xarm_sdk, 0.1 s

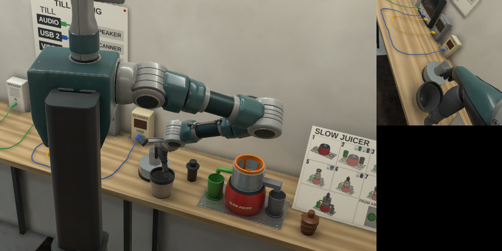R 337 -190 884, 1 -1 -100, 95 32 1, 96, tips 15 -13 123, 21 107 124, 4 108 125, -13 108 121, -28 105 101. Base. Camera -1188 -295 1989, 85 1 -52, 5 -100 6
arm.set_servo_cartesian([337.0, -190.1, 884.0, 179.7, 0.4, 108.7])
arm.set_gripper_position(850)
arm.move_thumb(14.7, -13.5, 122.5)
arm.move_index(21.4, 106.6, 123.9)
arm.move_middle(4.3, 107.7, 124.8)
arm.move_ring(-12.6, 107.9, 120.6)
arm.move_little(-28.2, 105.4, 101.4)
base.move(0.0, 0.0, 0.0)

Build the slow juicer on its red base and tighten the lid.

arm.set_servo_cartesian([337.2, -186.2, 877.6, 179.4, 0.3, 109.4])
arm.set_gripper_position(848)
arm.move_thumb(14.8, -13.7, 122.7)
arm.move_index(21.3, 106.7, 124.2)
arm.move_middle(4.3, 107.1, 124.4)
arm.move_ring(-12.6, 107.7, 120.7)
arm.move_little(-28.2, 105.3, 101.5)
